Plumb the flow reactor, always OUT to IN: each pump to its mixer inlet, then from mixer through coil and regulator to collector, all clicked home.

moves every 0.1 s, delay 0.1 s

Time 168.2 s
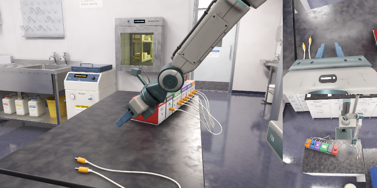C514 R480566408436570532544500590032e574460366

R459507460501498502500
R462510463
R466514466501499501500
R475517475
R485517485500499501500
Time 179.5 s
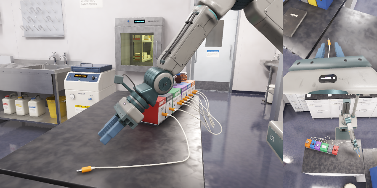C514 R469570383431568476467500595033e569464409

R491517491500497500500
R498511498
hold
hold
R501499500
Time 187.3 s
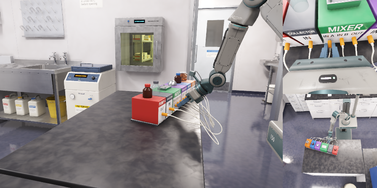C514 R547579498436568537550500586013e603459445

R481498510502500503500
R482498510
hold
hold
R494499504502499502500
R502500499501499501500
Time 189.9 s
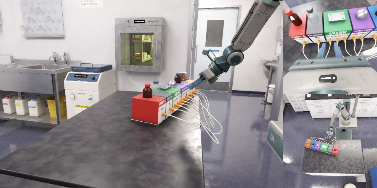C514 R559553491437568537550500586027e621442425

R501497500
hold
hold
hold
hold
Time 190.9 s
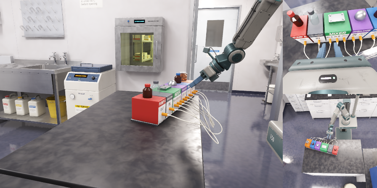C514 R560551491437568537550500586027e622441423

done
